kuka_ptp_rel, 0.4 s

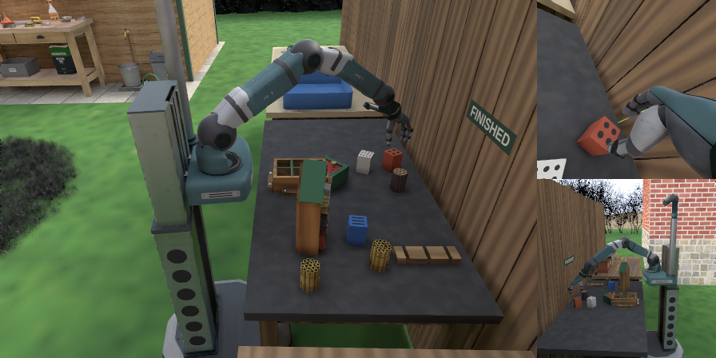R joints -19 52 72 18 -5, 733 247 950, 2 -5 -100, 92 40 0, 59, tips 15 10 125, 22 84 126, 4 84 126. Torso joints 668. Base. Camera 141 -942 1599, 6 83 -55, 100 -9 -3

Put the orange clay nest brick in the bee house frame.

PTP_REL {A1 -0.02, A2 0.28, A3 0.21, A4 -0.47, A5 0.21}
GRIP(63.8)
